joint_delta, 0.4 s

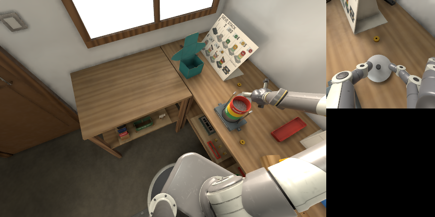R joints 38 58 34 100 -23 0 65, 754 -38 79, 56 26 -79, 40 -92 -2, 43, tips 0 -34 176, 30 123 158, 0 32 178, -30 124 157. Torso joints 844. Base. Camera -3 188 875, 41 25 -88, 51 -86 0

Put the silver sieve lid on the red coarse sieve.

R499520504488495497492501t500500500i500502499m500500500r500500500 B500500500
